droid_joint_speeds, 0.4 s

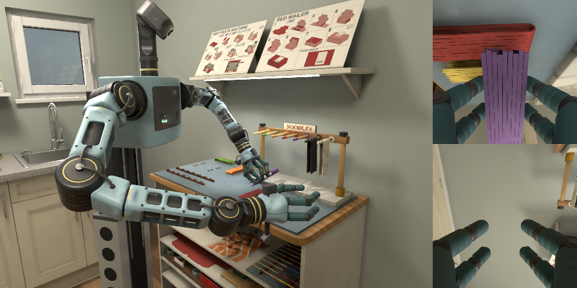R joints 18 56 -39 93 1 22 -37, 587 -211 1092, 75 66 0, -66 75 0, 36, tips 18 -26 131, 19 26 131, -19 26 131, -19 -26 131. L joints -7 89 -32 133 31 -33 -52, 400 268 977, 54 -24 -81, 51 86 8, 35, tips 19 25 131, 19 -26 131, -19 -25 131, -19 26 131. Torso joints 841. Base. Camera 584 -904 1368, -30 93 -20, 95 30 -2

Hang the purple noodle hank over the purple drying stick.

[0.00, 0.00, 0.00, 0.01, 0.00, 0.00, 0.00, 0.68, 0.000, 0.000, 0.000, 0.000, 0.000, 0.000, 0.000, 0.000, 0.000, 0.000, 0.000, 0.000, -0.63, -0.80, 0.76, -0.38, -1.36, 0.78, 0.85, 0.82, 0.000, 0.000, 0.000, 0.000, 0.000, 0.000, 0.000, 0.000, 0.000, 0.000, 0.000, 0.000, -0.001, 0.000, 0.000, 0.000]
